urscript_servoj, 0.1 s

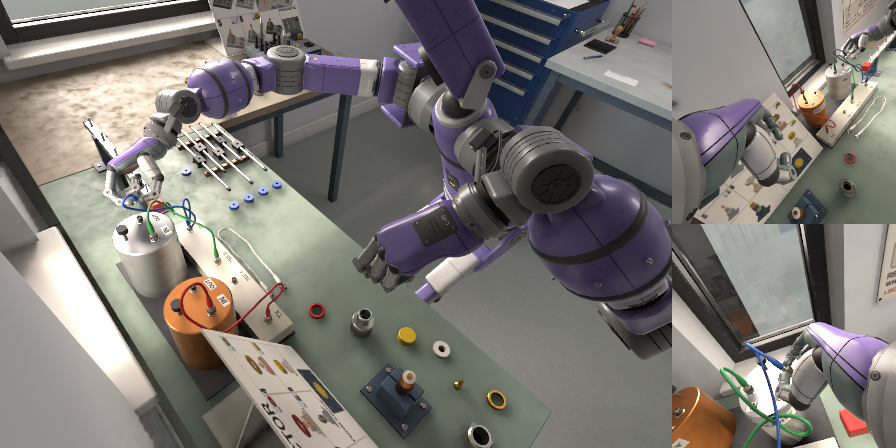R joints 125 34 -90 59 -69 33 -140, 765 -105 177, 11 77 -63, 99 -14 0, 1, tips 17 35 106, 18 57 108, 6 45 63, -10 43 56. L joints 139 73 -61 110 95 -92 34, 474 289 317, -2 -14 -99, -99 14 0, 13, tips 17 -27 106, 17 -67 107, 7 -44 74, -10 -40 66. Torso joints 280. Base. Camera 713 503 720, -38 -57 -73, -88 45 11
servoj([2.1889, 0.5966, -1.5639, 1.0314, -1.2100, 0.5724, -2.4521]) # right
rq_move(252) # right
set_thumb([0.017, 0.035, 0.106]) # right
set_index([0.018, 0.057, 0.108]) # right
set_middle([0.006, 0.045, 0.063]) # right
set_ring([-0.010, 0.043, 0.056]) # right
servoj([2.4253, 1.2824, -1.0727, 1.9247, 1.6633, -1.6013, 0.5938]) # left
rq_move(221) # left
set_thumb([0.017, -0.027, 0.106]) # left
set_index([0.017, -0.067, 0.107]) # left
set_middle([0.007, -0.044, 0.074]) # left
set_ring([-0.010, -0.040, 0.066]) # left
set_torso([0.280])
set_base([0.000, 0.000, 0.0000])

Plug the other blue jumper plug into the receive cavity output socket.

servoj([2.1713, 0.5729, -1.5555, 1.0308, -1.2102, 0.5369, -2.4306]) # right
rq_move(255) # right
set_thumb([0.019, 0.051, 0.097]) # right
set_index([0.022, 0.041, 0.098]) # right
set_ring([-0.010, 0.042, 0.056]) # right
set_ring([-0.010, -0.040, 0.065]) # left
